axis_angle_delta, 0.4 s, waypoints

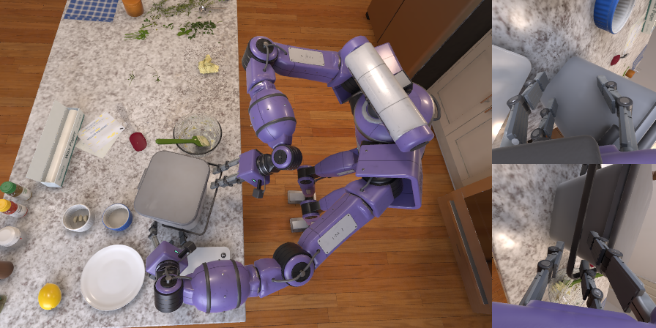R 579 153 1080, 73 1 -69, 68 -18 72, 35. L 762 307 1002, 22 -71 -68, 70 -38 61, 80. Camera 574 467 1940, -8 -40 -91, -100 3 7

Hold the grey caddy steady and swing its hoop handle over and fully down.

right position: 0.8 0.0 -0.6; rotation: 0.80 -0.58 0.16 0.1
left position: -0.1 -0.4 -0.2; rotation: 0.18 0.98 -0.11 0.1
